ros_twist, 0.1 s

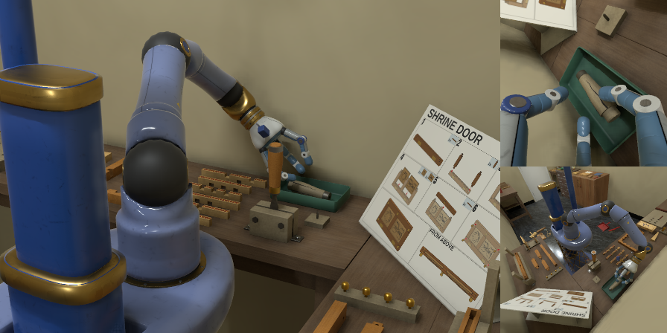R 626 3 73, 4 -76 -64, -2 64 -76, 45, tips 0 -30 146, 26 15 147, -26 15 147. Base. Camera -808 -655 723, 81 45 -38, 49 -87 1

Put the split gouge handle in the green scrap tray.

twist: {linear: {x: 0.002, y: -0.001, z: 0.142}, angular: {x: 0.18, y: -0.01, z: 0.01}}
gripper: {position: 0.044}
thumb: {thumb_x: 0.000, thumb_y: 0.000, thumb_z: 0.000}
index: {index_x: 0.000, index_y: 0.000, index_z: 0.000}
middle: {middle_x: 0.000, middle_y: 0.000, middle_z: 0.000}
cmd_vel: {linear: {x: 0.000, y: 0.000}, angular: {z: 0.00}}
